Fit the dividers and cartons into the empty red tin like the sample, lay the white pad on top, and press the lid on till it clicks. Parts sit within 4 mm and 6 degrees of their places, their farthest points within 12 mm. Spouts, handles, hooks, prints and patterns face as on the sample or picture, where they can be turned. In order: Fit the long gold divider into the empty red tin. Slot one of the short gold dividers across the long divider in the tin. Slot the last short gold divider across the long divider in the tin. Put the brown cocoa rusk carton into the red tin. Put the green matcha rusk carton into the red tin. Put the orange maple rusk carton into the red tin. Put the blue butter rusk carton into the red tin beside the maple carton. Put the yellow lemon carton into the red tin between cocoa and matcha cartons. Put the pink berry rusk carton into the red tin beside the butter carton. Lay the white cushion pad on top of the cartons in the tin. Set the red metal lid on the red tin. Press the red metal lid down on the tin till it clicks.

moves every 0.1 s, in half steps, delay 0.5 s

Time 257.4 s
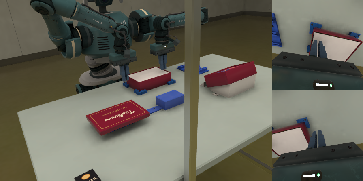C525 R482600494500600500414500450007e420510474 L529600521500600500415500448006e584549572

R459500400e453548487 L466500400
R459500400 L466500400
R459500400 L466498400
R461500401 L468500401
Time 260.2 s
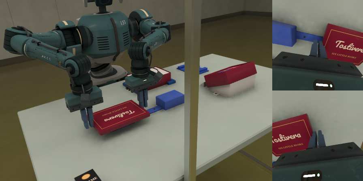C525 R455609420500600499414499450006e394540461 L503609447500600500415500447005e527555518

R514452514 L490454503e509472505
R518436526 L494438517e526458510
R528450551 L504450542e565466521
R536474577 L512474566e592482533
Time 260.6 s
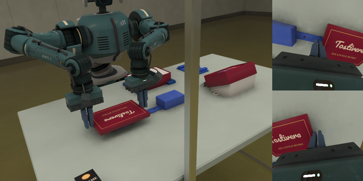C525 R455609420499600499414499450006e394540461 L503609447501600500415501447004e526555518

R543488592 L519488583e605490546
R546492602 L520494592e600494553
R547496604 L521496595e590498556
R547498606 L523496595e581496559
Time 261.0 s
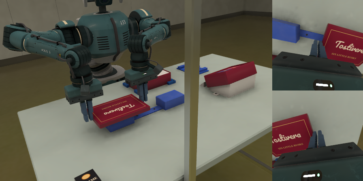C525 R456601422499600499414499450006e394537462 L503601449501600500415501447004e529550519

R547498606 L523496595
R549496607 L523498595
R549496607e540476502 L523496595
R549496607e544472503 L523496595
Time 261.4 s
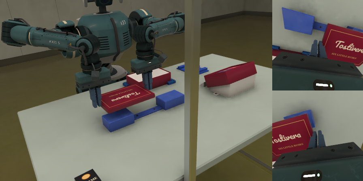C525 R462598438499600499414498450006e393533463 L509598466502600500415501447004e550547528

R547498606e547472504 L521496595
R547498606503500492500 L522496593
R549496607 L524496592
R549496605 L522498591
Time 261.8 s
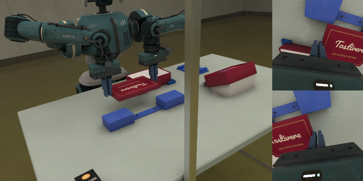C525 R470598459498600498414497450005e397530463 L517598486502600500415502447004e567547542

R546496597 L520498586
R542498590e565478519 L515498576
R537498575 L511500559
R533500561 L506502547
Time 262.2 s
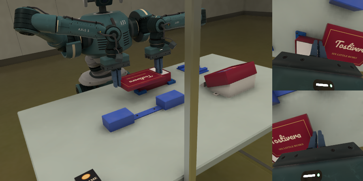C525 R477598479498600498414497450005e408524464 L524598507502600500415502447004e578547558

R527502544 L500504530
R521506529 L495506513
L491506501
R516500510
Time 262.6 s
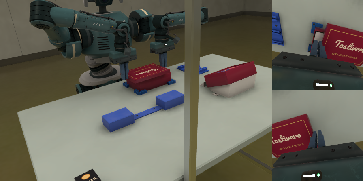C525 R483598496498600498414497450005e422520467 L530599524502600500415502447004e585549576

hold
hold
R517504506 L490506492e500496500
R517514506 L491514490496502505500
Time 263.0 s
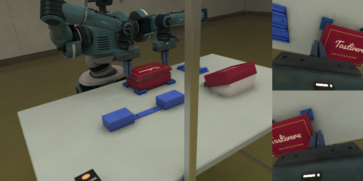C525 R486599506497600498414497450005e429518470 L534600534502600501415502447004e587550585

R517518506 L491518490
R514518507 L489516494
R511512504 L492512497498502506500
R506506502 L496506499
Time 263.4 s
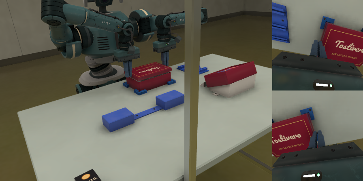C525 R486600507497600498414497450005e429518470 L534600535502600501415502447004e587551586

R501500498 L502500501
R495494496 L505494504
R497482497 L503484503
R502474501 L496474499
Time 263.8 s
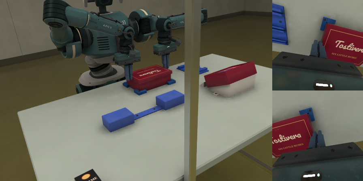C525 R487604507498600498414497450005e431520469 L534604534502600501415502447004e587552586

R518480509 L483480488
R528490517e531490513 L473490482
R528498517e533492514 L474498484
R521500512 L481500489
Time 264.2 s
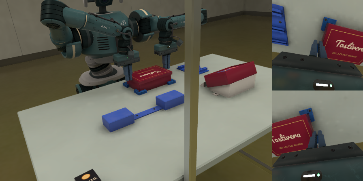C525 R486604506500600499414500450007e429521468 L535604535500600500415500448006e587552589

R511500506 L489500494
R503500503
hold
hold
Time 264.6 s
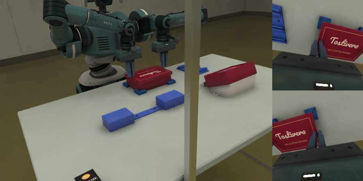C525 R490600508500600499414500450007e431519470 L531600532500600500415500448006e587550584

R500504500 L500504500
R500506500 L500506500
R500510500 L500508500
R500510500 L500508500
R500510500 L500508500
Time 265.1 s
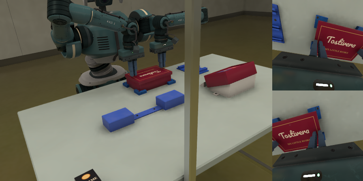C525 R492600510500600499414500450007e434518471 L529600531500600500415500448006e586550580

R500510500 L500508500
R500510500 L500510500
R500514500 L500510500
R500518500 L500512500
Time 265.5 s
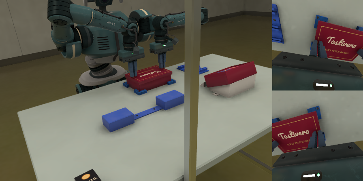C525 R492601510500600499414500450007e435519471 L529601531500600500415500448006e586550580

R500520500 L500514500
L500514500
hold
hold
